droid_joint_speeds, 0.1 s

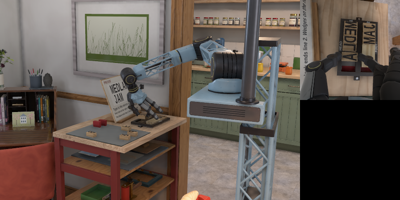R joints 69 83 70 104 74 -91 45, 623 -378 56, -13 -46 -88, -98 17 5, 47, tips 0 -37 176, 30 117 163, 0 33 178, -30 116 164. Torso joints 637. Base. Camera -229 1670 616, 36 -91 -21, -93 -37 1

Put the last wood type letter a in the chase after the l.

[0.00, 0.08, -0.03, -0.03, -0.08, 0.02, 0.01, 0.79, 0.000, 0.000, 0.000, 0.000, 0.000, 0.000, 0.000, 0.000, 0.000, 0.000, 0.000, 0.000, 0.017, 0.000, 0.000, 0.00]
